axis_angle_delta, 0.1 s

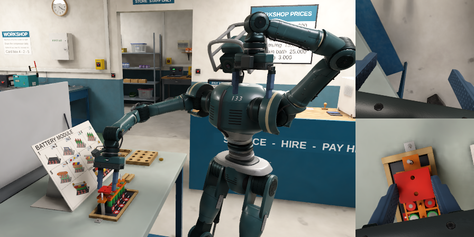R 626 -177 100, 28 19 -94, 56 -83 0, 50. L 330 255 494, 0 0 -100, 0 100 0, 110. Base. Camera 1078 711 610, -67 -71 -23, -73 68 1

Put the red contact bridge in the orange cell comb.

right position: -0.1 -0.1 -0.7; rotation: -0.27 0.30 -0.91 0.1; gripper: 4.0
base: 0.0 0.0 0.0
